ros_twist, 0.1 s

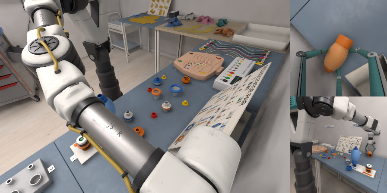R 683 -464 34, 2 0 -100, -13 99 0, 73, tips 0 -45 199, 35 21 199, -36 23 199. Base. Camera 648 -585 540, -38 64 -67, 88 46 -6

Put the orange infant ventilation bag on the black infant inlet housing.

twist: {linear: {x: -0.015, y: 0.005, z: 0.057}, angular: {x: 0.00, y: 0.00, z: 0.00}}
gripper: {position: 0.057}
thumb: {thumb_x: 0.000, thumb_y: 0.000, thumb_z: 0.000}
index: {index_x: 0.000, index_y: 0.000, index_z: 0.000}
middle: {middle_x: 0.000, middle_y: 0.000, middle_z: 0.000}
cmd_vel: {linear: {x: 0.000, y: 0.000}, angular: {z: 0.00}}
